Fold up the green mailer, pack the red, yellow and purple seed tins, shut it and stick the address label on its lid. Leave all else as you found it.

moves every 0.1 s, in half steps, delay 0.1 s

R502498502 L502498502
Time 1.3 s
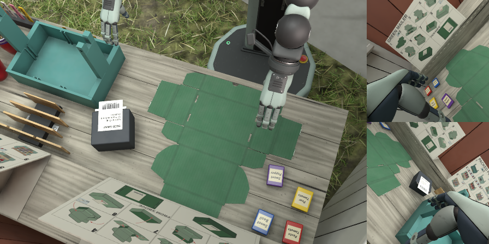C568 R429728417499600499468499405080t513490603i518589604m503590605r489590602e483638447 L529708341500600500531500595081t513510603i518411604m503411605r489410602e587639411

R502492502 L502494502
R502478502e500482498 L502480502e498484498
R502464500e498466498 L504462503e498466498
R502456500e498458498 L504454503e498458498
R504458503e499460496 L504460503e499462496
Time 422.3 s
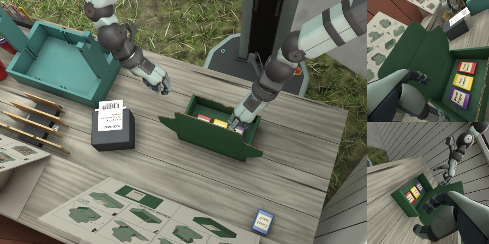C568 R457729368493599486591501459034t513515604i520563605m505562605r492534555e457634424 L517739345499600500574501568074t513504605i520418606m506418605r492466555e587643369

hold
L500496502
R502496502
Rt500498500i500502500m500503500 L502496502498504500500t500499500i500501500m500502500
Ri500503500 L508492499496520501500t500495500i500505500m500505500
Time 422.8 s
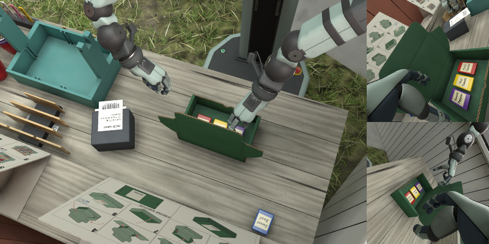C568 R457729368493599486591501459034t513515604i520563605m505562605r492534555e456634424 L517739345499600500574501568074t513504605i520418606m506418605r492466555e587643369

L517488496494538501500t500492500i500508500m500509500
L523484495492546503500t500490500i500510500m500510500
L525482494492548503500t499490500i500511500m500511500
L527480492492548503500t499490500i500509500m500505500
L527480492492546503500t500497500i500504500m500505500
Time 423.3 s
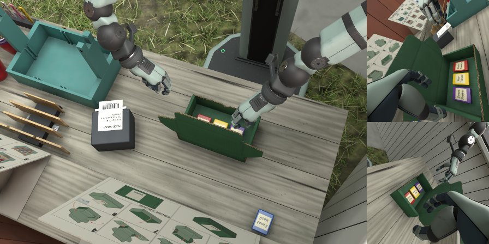C568 R457729368493599486591501459039t513514604i520566605m505565605r492534555e456634424 L520736344497600495590505544056t513495605i520427606m506427605r492466555e598644370

L527478492492546503500t500498500i500503500m500503500e540510504
L528476490492548503500t500501500m500501500
L528478488492548503500t500495499i499504499m499502499
L526478488492546501500t500500499i500501500m500501500
L521476483492546501500t500499500m500501500
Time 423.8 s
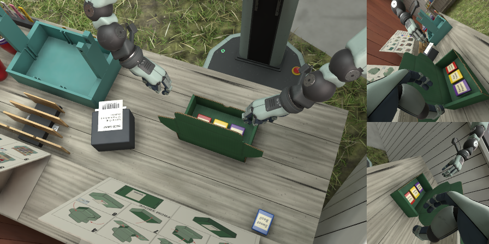C568 R457729368493599486591501459039t513514604i520566605m505565605r492534555e456634424 L528730341491599489599509496043t513489605i520435605m506433605r492466555e608645371

R502498502500496500500 L515476480492546503500t500500501
R514494500496482499500 L509478477492548503500t500499500i500499500
R529490496494466499500 L504478474492548501500t500499500
R536484489492458499500 L498480473492546501500
R537480481492456499500 L492484475493546503500
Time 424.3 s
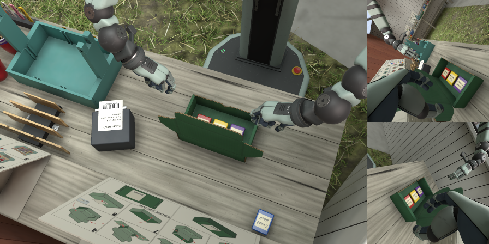C568 R461728367495598483596500471039t513514604i520566605m505565605r492534555e457635423 L531724334483598487587509452040t513487605i520434605m506434605r492466555e605645370

R525478469492456499500 L488486474493546503500
R508476459492456499500 L486488474492546503500
R493478452492456497500 L484490473492546503500
R485480451492456497500 L484494473492546503500
R482488455492458499500 L487504478492546501500
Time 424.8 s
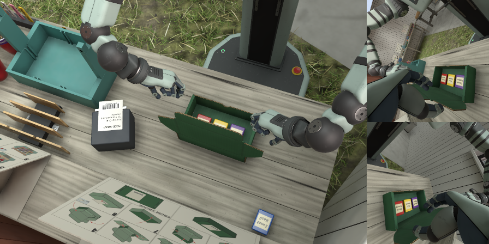C568 R466722357505597476599498514039t513514604i520566605m505565605r492534555e453645418 L528720326475596489558506419040t513487605i520434605m506434605r492466555e591651365

R480496457492460501500e469622475 L492514485492544501500
R484512471494464501500e487600478 L497522492493534503500
R492530489494470499500 L500526498496522501500
R502544500496480499500 L503536505496512499500
R503552505 L503548505498504500500
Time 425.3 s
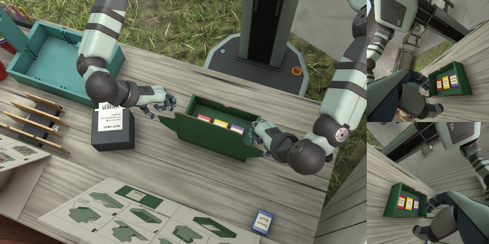C568 R462725347515595474588499548039t513514604i520566605m505565605r492534555e446670412 L525725322471595493527501404040t513487605i520434605m506434605r492466555e579663362

R503548505 L501548504
R502538502 L502538502
R501526504 L501526504
R503514505 L501514504
R503506505 L501506504
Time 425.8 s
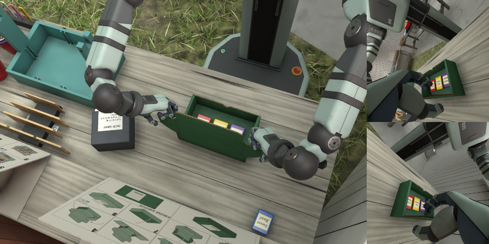C568 R462736347516595474586499551039t513514604i520566605m505565605r492534555e448678410 L525735322471595493525500403040t513487605i520434605m506434605r492466555e578669361

L501500504
hold
hold
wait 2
R503498507 L501498504
L501498506
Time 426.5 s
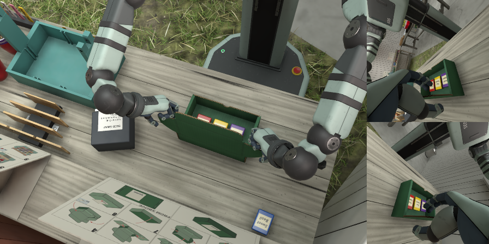C568 R462737347516595474586499551039t513514604i520566605m505565605r492534555e448679410 L525737322471595493525500403040t513487605i520434605m506434605r492466555e577669361

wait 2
Ri500499500 L501498504t500499500i500501500m500501500
Rt500504500i500496500m500496500 Lt500495500i500505500m500504500
Ri500495500 Lm500505500
Rm500496500 Lt500495500i500505500m500505500
Rt500504500i500496500m500496500 Lt500496500i500505500m500505500
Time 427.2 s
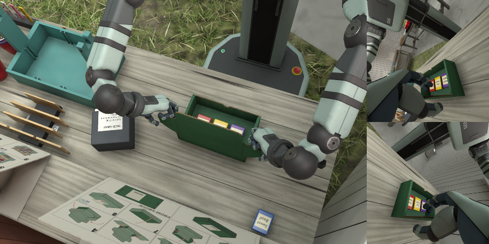C568 R462737347516595474586499551034t513516604i520563605m505562605r492534555e448679410 L525737322471595493525500403034t513484605i520438605m506437605r492466555e578669361

Ri500496500m500496500 Lt500496500i500505500m500505500
Ri500496500m500496500 Lt500496500i500506500m500505500
Rt500503500i500496500m500496500 Lt500496500i500506500m500505500
Ri500496500m500496500 Lt500495500i500506500m500505500
Rt500503500i500496500m500496500 Lt500495500i500506500m500505500
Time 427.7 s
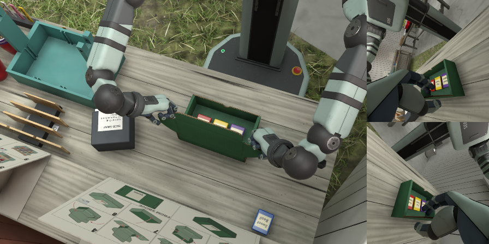C568 R462737347516595474586499551024t513520604i520557605m505557605r492534555e448679410 L525737322471595493525500403021t513479605i520445606m505444605r492466555e578669361

Rt500503500i500496500m500496500 Lt500495500i500506500m500505500
Ri500496500m500496500 Lt500495500i500506500m500505500
Rt500503500i500496500m500496500 Lt500495500i500506500m500505500
Rt500503500i500495500m500501500 Li500506500m500505500
Rt500503500i500495500 Lt500495499i499503499m500502499
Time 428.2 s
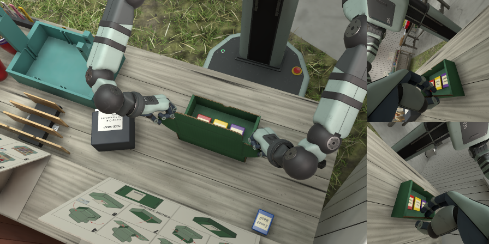C568 R462737347516595474586499551015t513523604i520551605m505552605r492534555e448679410 L525736322471595493525500403008t513473605i520454606m506451606r492466555e578669361

Rt500503500i500495500m500502500 Lt501489496i498504497m499505497r500500498
Rt500503500i500495500 Lt502483493i498505496m499507495
Rt499503500i500495500 Li499504497m499508495r500500497
Rt499503501 Lt502485494i499505498m499510495
Rt500503500 Lr500500498
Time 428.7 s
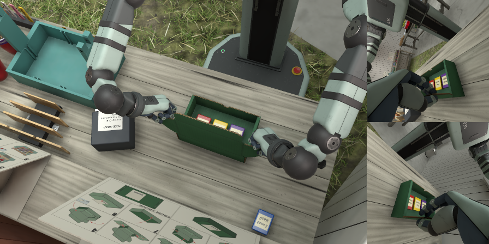C568 R462737347516595474586499551008t513527604i520544606m505553605r492534555e448679410 L525737322471595493525500403001t513468604i519459603m505451605r492466553e578669361

Rt500504500 Lt502487495r500500498
Rt500506500 Lr500500498
Rt501505499i499497499m500498500
Rt501509497i499495498m500496499r500500498 Lr500500498
R503498507t501506497
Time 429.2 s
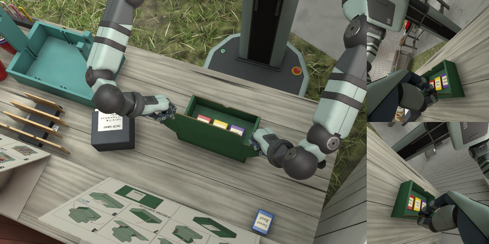C568 R462737347516595474586499551004t512531605i520542606m505553605r492534555e448679410 L525737322471595493525500403000t512468604i519459604m505451605r492466550e577669361

R510498512498502502500t501508497i499494498m500497498r500500497 L503498510500496502500
R517500519498506502500t502509497m500497499 L503498521498492502500r500499498
R525500524498514502500t502511496i498495498m500497499r500500498 L504498531496484501500
R530500527496522499500t502512496i498495498r500500498 L499498536496476501500
R533498523496532499500t501514494i498495497r500500498 L495498536497468504500
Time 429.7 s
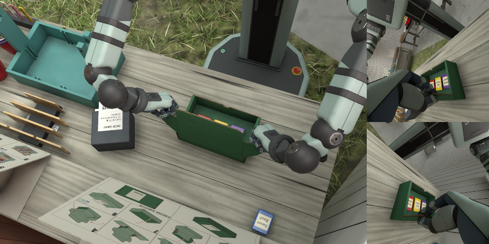C568 R464738349514595473588501547001t513531604i520540605m505550604r492534552e449671410 L526737324471595491529499404000t513469604i519460604m505453605r492466548e581663362

R534498517496542499500t502516494i498494497m500498499r500500498 L489498533497460504500t500485494m500506497r500499500e533460511
R530500513494548499500r500500498 L488500527495454503500i499506497m500502499
R527500510494550501500m499496498r500501498e541436508 L488500525495452503500i498508497m500500501
R525500508492550501500r500501498 L486502526495450505500
R527502506490550501500 L484502526495448507500t497486495i498508497m500502499
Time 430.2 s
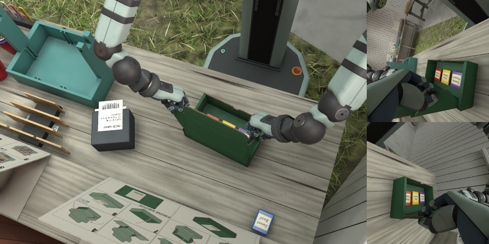C568 R471738353501594465600502508001t511532604i520540604m506551604r492534549e461649410 L524737332475594476564497424000t515469604i520457604m504458602r492464547e590650366

R527504506488550500500 L484502524493448509500
R529504506486550500500r500501499 L484504524490450511500
R527504506486552500500 L484506524490450513500
R524506503484552498500 L485506522490448513500
R518504503488536498500 L489504517495464509500
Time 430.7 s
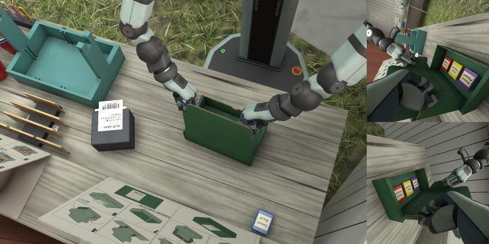C568 R476739355483589459592500461000t512532604i520540604m505549604r492535547e472638413 L521738336483589458593500463000t515470604i520458605m505460602r492464547e596646368

hold
L495502505500498500500
hold
Rt504516494i497493497m500498499r500501500
hold
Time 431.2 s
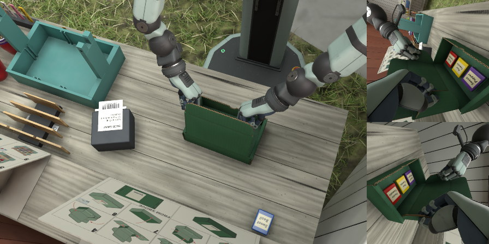C568 R478739355476587458584497447000t512532604i520540605m505549604r492536547e475637413 L520738338487587453598503478000t515470604i520458605m505460602r492464547e596645369

R518502499496508499500 L500502500498502502500
R533502497492518499500e523498497 L503502496493504503500
R536506501488520500500e512500498 L508506501489504504500e515518494
R530508504484516502500t504515494m500498499e507506495 L510510512485504506500t496485495
R521512509481510505500e508516487 L514514516483502508500
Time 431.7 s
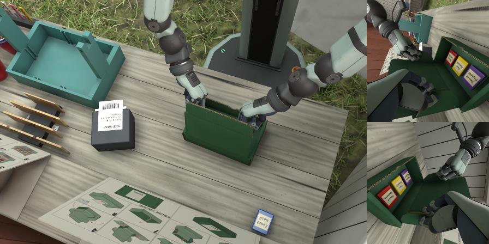C568 R481740354473586456579494439000t512532604i519541605m505547603r491537547e478636413 L520738337485585450597504477000t515470604i520458605m505459602r492464547e598647368

R516514513481504507500e503524482 L514516518480500509500
R514516516480498509500 L514518518478500509500
R512518516480496511500 L512518516478500509500
R508514511487496508500 L508512511485500506500
hold
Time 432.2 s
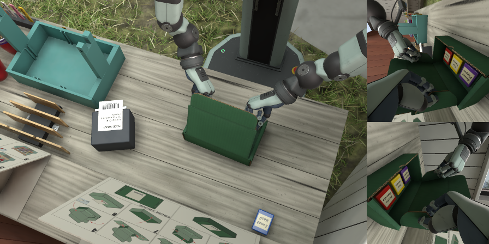C568 R485743357464573442576487437000t512532604i519542605m505546602r491537547e478642410 L524742341478573435597507475000t513469604i520459604m505458602r492464547e604654366

R504504503498498500500 L500502502m500503498
hold
Rt502514494i498490496
hold
R507508507495492507500 L499508504493502505500
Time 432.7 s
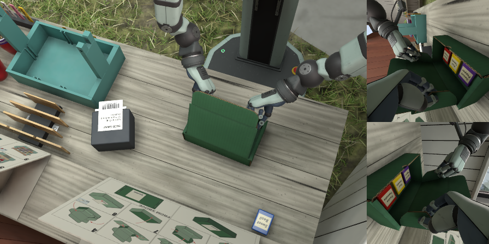C568 R485743358464571440577486438000t512532604i519542606m505546602r492537547e477643409 L525743341477571433597508475000t513469604i520459604m505458602r492464547e605656365

R510516514489486517500 L503514508485504508500
R509522520489480521500 L508520511481510503500
R507526521491476521500 L510524512480518497500
R503528521493478519500 L510526512481520495500
R501528518493480519500e473550488 L510526512481520493500
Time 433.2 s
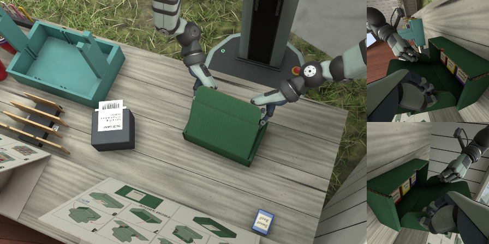C568 R486747361463561430586494449000t512532604i518542606m505546602r491537547e475652404 L526747343470562427594506467000t513470605i520459604m505459602r492464547e608664364

R502528514493480517500e460544494 L508524511483518493500
R504526513496482514500e468536497 L507524509487516492500
R503518508499488508500 L503514507493510495500
hold
R504504503
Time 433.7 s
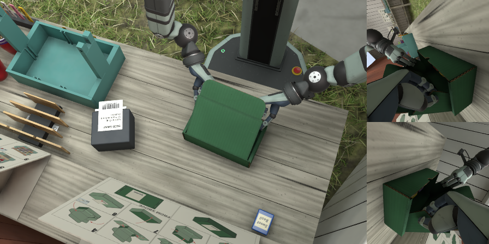C568 R486753364466554423592504462000t512532604i518542606m505546602r491537547e469662403 L528753345462554424588495453000t513470605i520458605m505459601r492464547e608669363

Rt501514495
Rt501512496i499491496 L498498502
R504502503502498500500t500505499i500496499
R504502503504498501500t501500500i500501500
R504502503504496503500t500500499m500501500
